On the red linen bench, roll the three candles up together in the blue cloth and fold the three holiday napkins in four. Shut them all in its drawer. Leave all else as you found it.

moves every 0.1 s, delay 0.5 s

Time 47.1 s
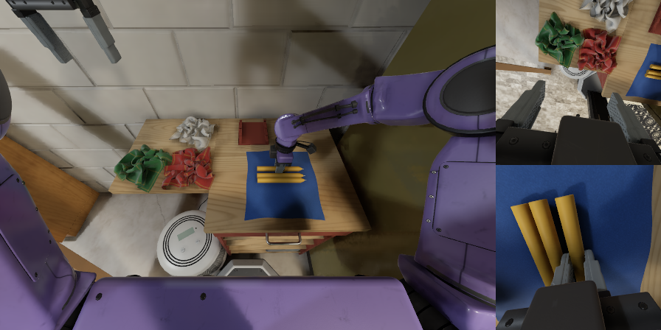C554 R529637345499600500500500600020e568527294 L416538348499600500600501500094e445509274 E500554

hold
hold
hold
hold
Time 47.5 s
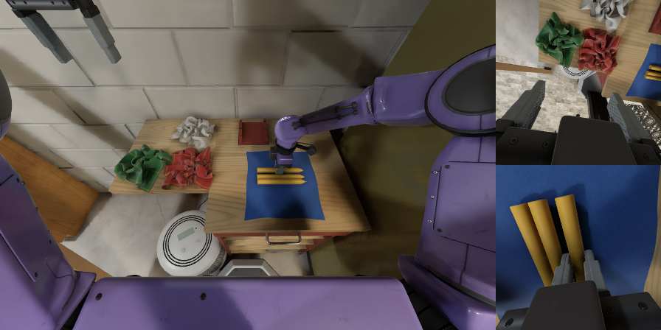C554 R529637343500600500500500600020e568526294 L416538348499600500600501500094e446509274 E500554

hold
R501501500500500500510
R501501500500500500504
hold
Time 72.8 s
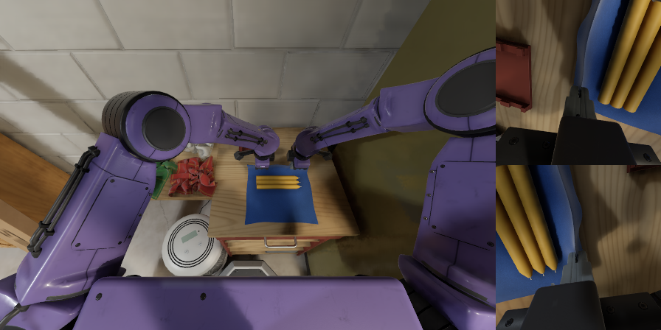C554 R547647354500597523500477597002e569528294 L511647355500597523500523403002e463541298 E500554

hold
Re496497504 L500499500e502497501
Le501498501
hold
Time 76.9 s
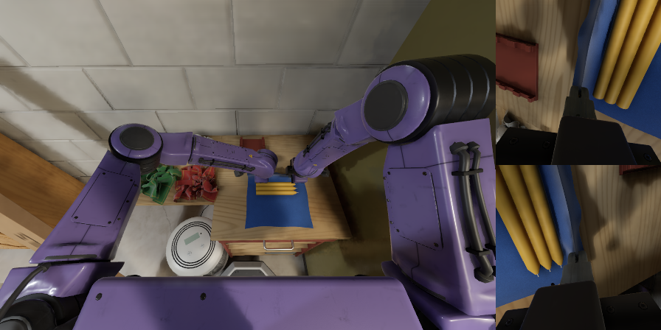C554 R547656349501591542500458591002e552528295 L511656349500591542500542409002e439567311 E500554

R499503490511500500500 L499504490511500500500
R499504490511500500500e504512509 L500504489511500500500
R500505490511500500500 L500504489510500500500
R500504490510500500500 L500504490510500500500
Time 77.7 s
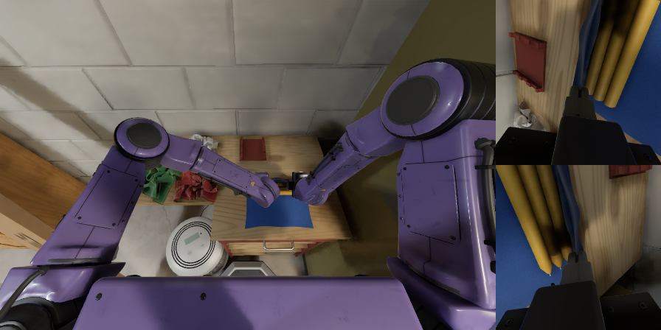C554 R547657342501576564500436576002e560532299 L511657341500576565500565424002e444564310 E500554

R500505491508500500500 L500505491508500500500e506515500
R500504492507500500500 L500504493507500500500e505511500
Le507506499
R500501497
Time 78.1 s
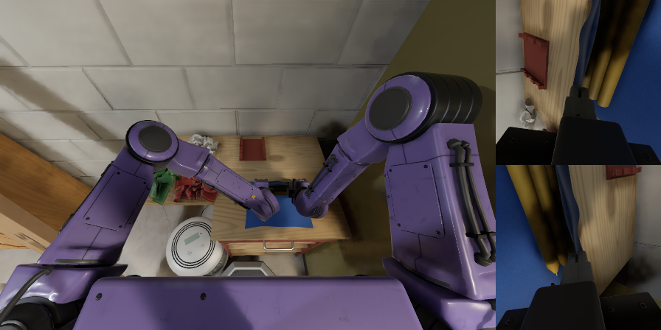C554 R547658339501570572500428570002e558536301 L511658338500569572500572431002e447565310 E500554

hold
hold
hold
hold
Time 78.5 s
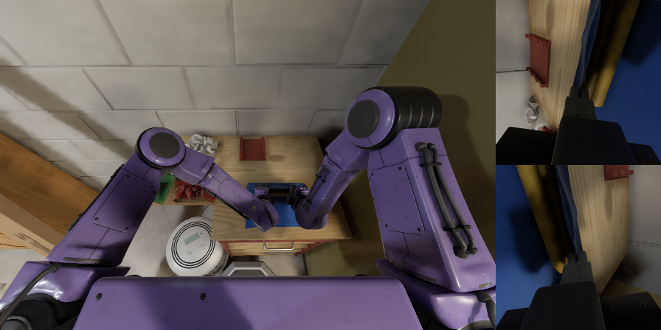C554 R547660335501563578500422563002e552543304 L511660335501562578500578438002e450570309 E500554

hold
hold
hold
hold
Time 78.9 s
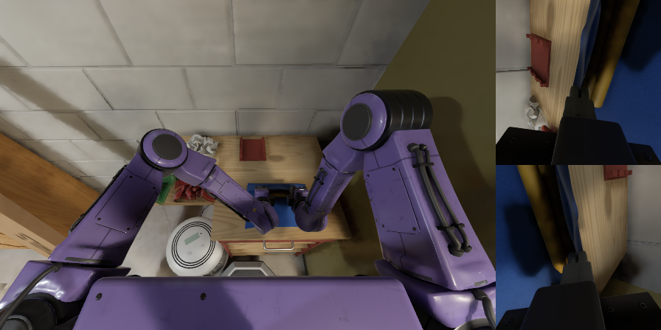C554 R547660335501562578500422562002e552543304 L511660335500562579500579438002e451570309 E500554

L500500499
R500500499501500500500 L500500498
R500500497 L500500496
R500501495 L500500495
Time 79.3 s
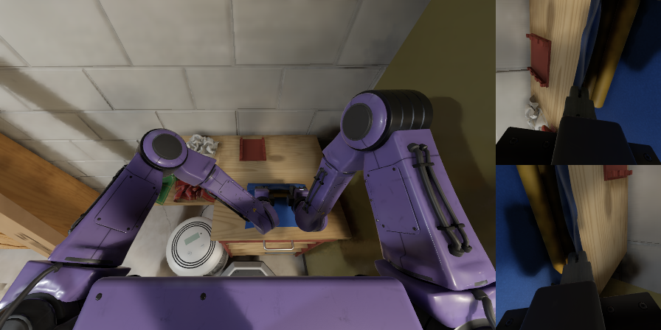C554 R547660335501562578500422562002e552543304 L511660335500562579500579438002e451570309 E500554

R500501493 L500500494
R500501493 L500501493
R500501492e500503501 L500501492
R500501492 L500501491
R500501491 L500501491501499500500
R501501492501499500500 L500501492
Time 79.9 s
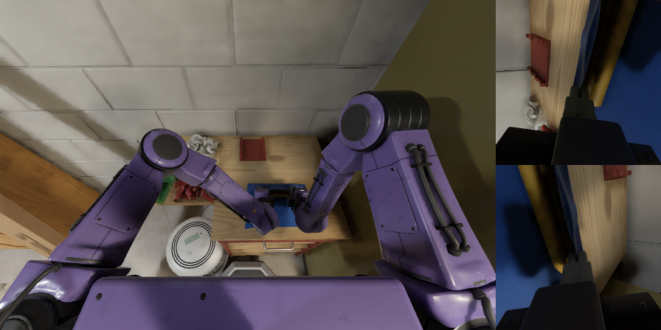C554 R547660334500562579500421562002e551543304 L511660334501562579500579438002e451570309 E500554

R500501493 L500501492
R500501493 L500501493
R500501493 L500501493
R500502493 L500502493e500504501
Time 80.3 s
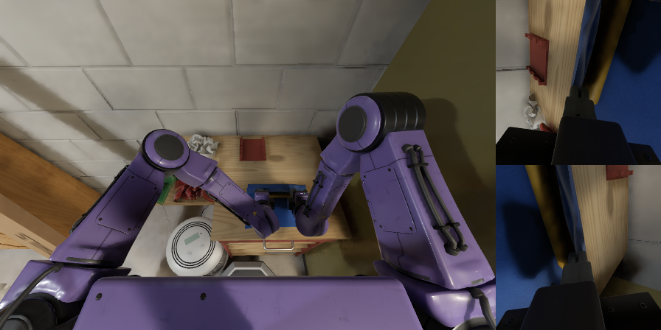C554 R547661331501562579500421562002e551545305 L511660331501562579500579438002e452570309 E500554

R500503493 L500503493
R500503493 L500503493
R500503493 L500503493
R500503494 L500503494
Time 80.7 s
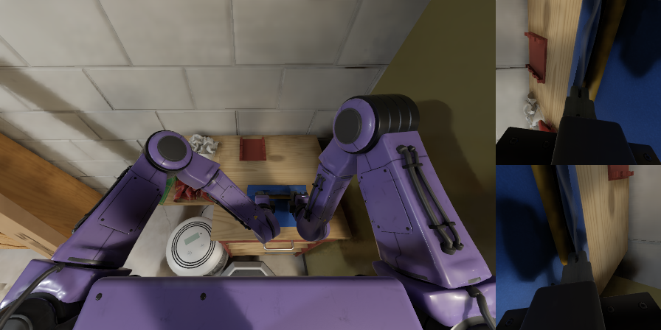C554 R547661329500561579500421561002e549546305 L511661329500561579500579439002e454571309 E500554

R500503494 L500503494
R500503495 L500503496
L500502497
R500501498 L500501498
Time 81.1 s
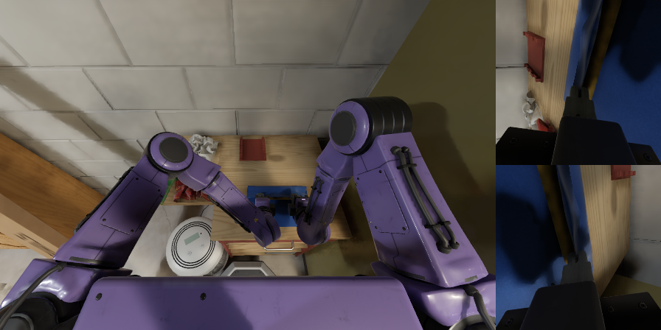C554 R547662327500561579500421561002e548547305 L511661327500561579500579439002e454572309 E500554

hold
hold
hold
hold
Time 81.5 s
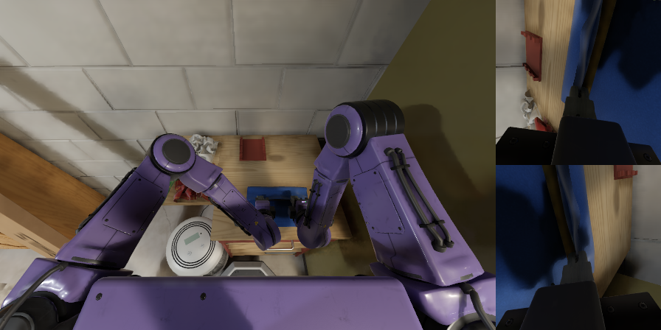C554 R547663325500561579500421561002e547549306 L511663325500561579500579439002e455573308 E500554

hold
hold
hold
hold
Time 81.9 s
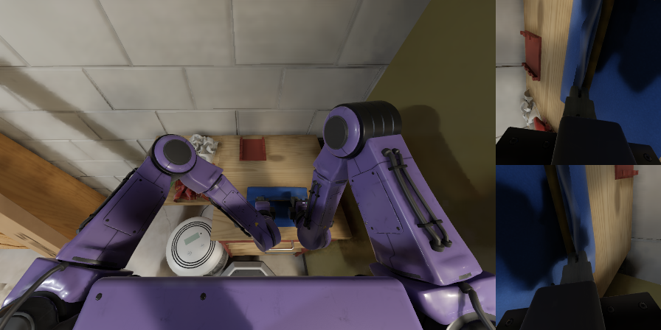C554 R547663324500561579500421561002e547549306 L511663324500561579500579439002e455573308 E500554

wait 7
R500500499 L500501499
R500501497499500500500 L500501498499500500500
R500502496 L500502496
R500502494498500500500 L500502494498501500500
R499502494 L499502493
R499502493498500500500 L499502493
R500502493 L499502494499500501500
R500502493498500500500 L500502494498500501500
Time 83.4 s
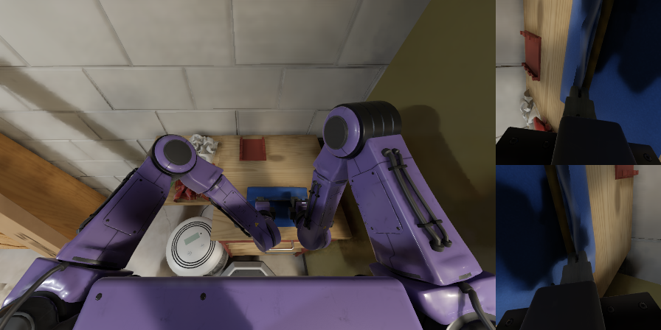C554 R547663324500561579500421561002e547549306 L511663324500561579500579439002e455573308 E500554

R500502494 L500502495
R500502496 L500502495
hold
hold
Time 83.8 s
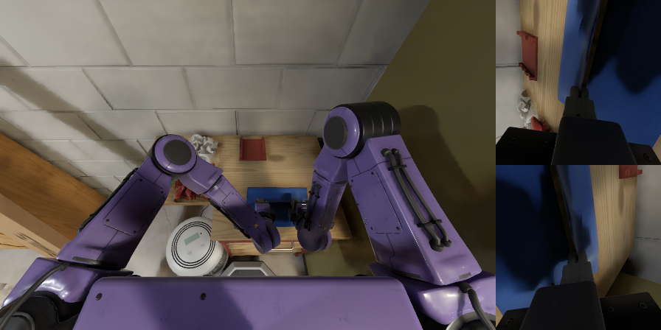C554 R547664322500563578500422563002e546550306 L511664322501563578500578437002e455573308 E500554

hold
hold
R500499499499501500510 L501499500499500500510
R500499499498501500512 L501499500498500499512
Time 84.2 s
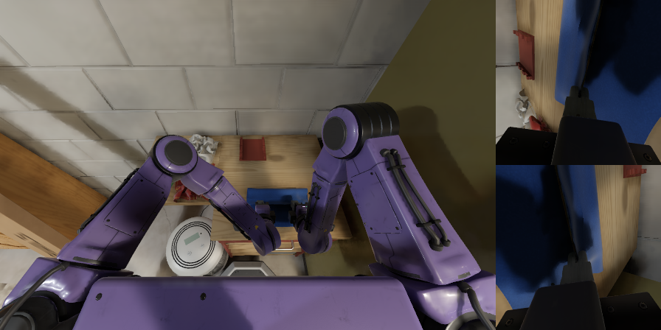C554 R547664320500564577500423564002e546550306 L511664320500564577499577436002e456574308 E500554

R500498499497501500500 L501498499497500499500
R500498499497500499503 L500498499497500499503
R500498497495500499500e511490498 L500498497496500500500e492499502
R500497495494500499503 L500497496494500500503
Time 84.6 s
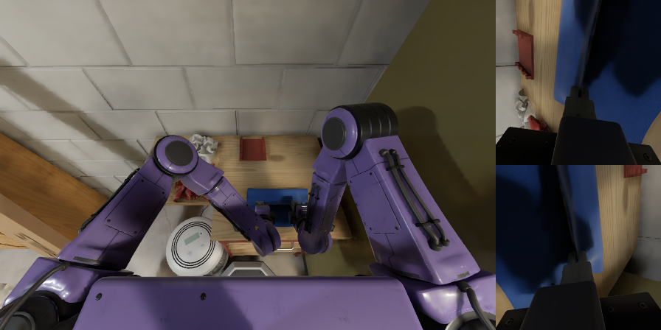C554 R547665320500564577500423564004e546550306 L511665320500564577499577436002e456574308 E500554

R500496493492500500500 L500497493492500500500
R500495491491500500504 L500496492491500500504
R500495491489500501500 L500495492489500500500
R499495493488500501508 L500494493488500500508
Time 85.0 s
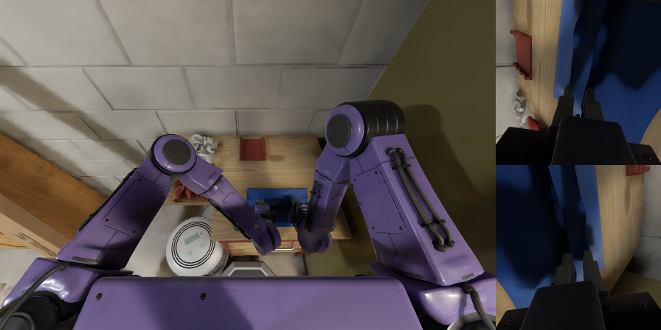C554 R547664320501566575500425566017e548548306 L511664320501566575500575434017e455573308 E500554

R499494497487500501500 L501493496487500500500
R498494500486500501508 L502493499486500499509
R497492502484499502500 L504492502485501498500e477498502
R495491504483499503509 L505492504483501497508
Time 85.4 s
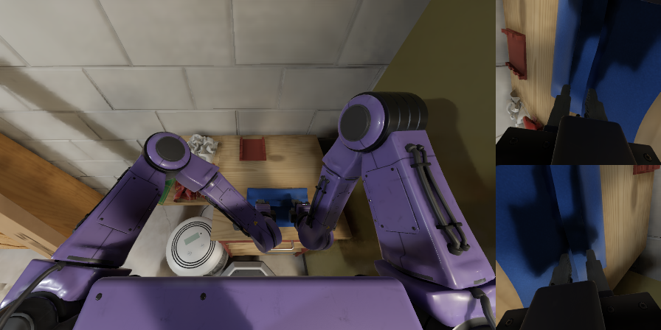C554 R547663317501573568500432573024e553541304 L511663317500573568500568427024e451571309 E500554

R494490506482499504500 L505491506482502497500
R493490507481498504508 L506490507481502496508
R494491508480498504500 L506491508481502496500
R493492508480498503509 L506492508481501496509
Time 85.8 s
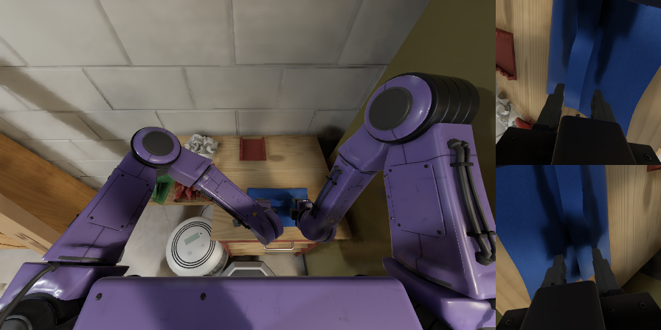C554 R547661316501581558500442581040e558535301 L512661316501581558500558419041e447569310 E500554

R494493508481499503500 L505493509481501497500e484509499
R495495508482499503505 L504495510482501497505
R497497509482500503500 L502497510482501498500
R498500510482500502505 L501500511483501499505
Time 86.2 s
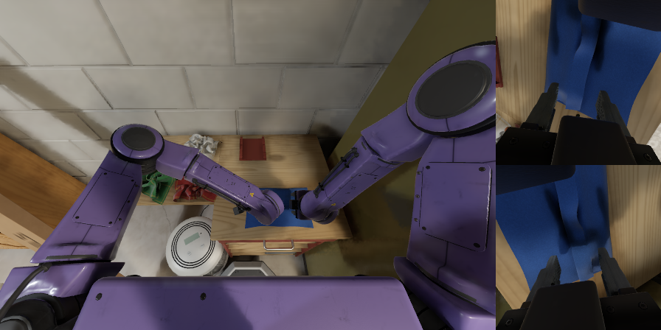C554 R545657318496593538501462593057e562523292 L514657318505593537500538407057e436568311 E500554

R499501511482500501500e471512506 L501500511483500499500
R500501512482499500505e474516508 L501501513483500500505
R500501513483499500500 L500501513483500500500
R499500514484500500505 L500501514483500500506
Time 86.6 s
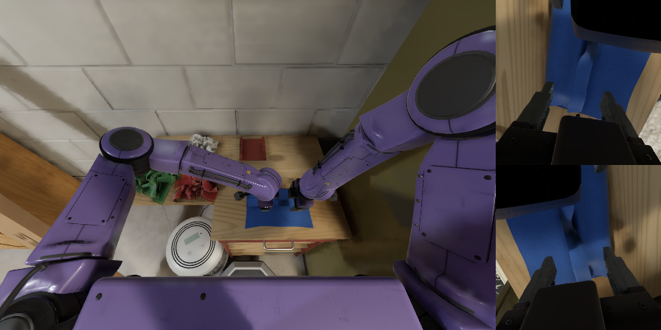C554 R544656321493598519501481598071e556521290 L515656321508598519500519402071e433571311 E500554

R500501513485500500500e501519515 L500501513484500500500
R501501511486500500506e508518516 L500501512486500500505
R502501509488500499500e510516514 L500501509489500500500
R502500507491500499500e506513511 L500501507492500500500
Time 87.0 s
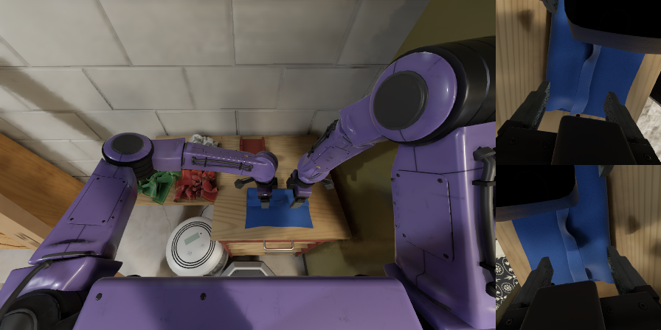C554 R543656324491600498501502600081e547524291 L516656324509600499500499400081e432575311 E500554

R501500505e502509506 L500501504495500500500
R500500502498500500500 L500500502
hold
hold
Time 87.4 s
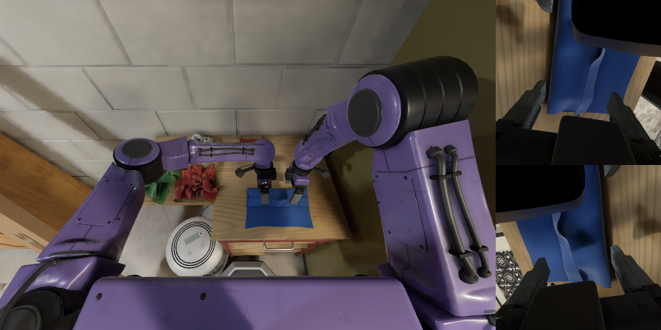C554 R543656329491597478501522598092e546532297 L516656329509597478499478402092e437580310 E500554

hold
hold
R499503498503500500500 L499503498503500501500
R499506496507499500500 L499507496507500501500
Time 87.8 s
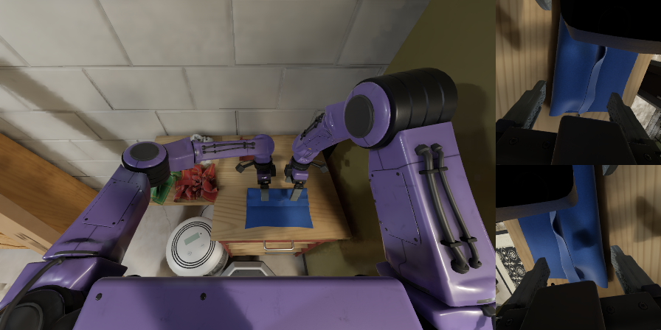C554 R544656331492596472501528596092e547534299 L516656331509596472499472404092e438581310 E500554

R499510494511499499500 L499510494511500501500
R499512493513499499500 L499512492513500501500e491498500
R499513493513500499500 L499513493513500501500
R500513494512500499500 L499514494512500501500
R500513496510500500500 L500513496510500501500
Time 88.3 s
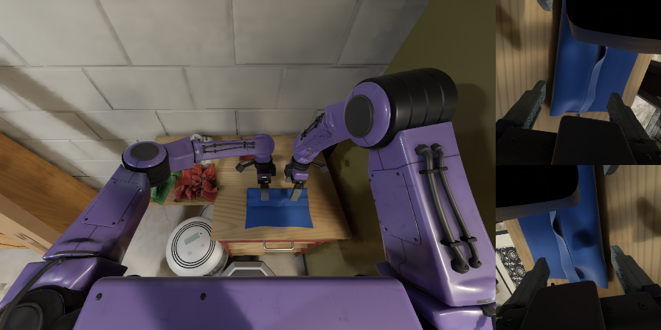C554 R543656331492596473501527596092e547534299 L516656331509596473500473404092e438581310 E500554

R500512498508500500500 L500512498508500500500
R500512498506500500500 L500512499506500500500
R500511499505500500500 L500511499505500500500
R500510499 L500510499
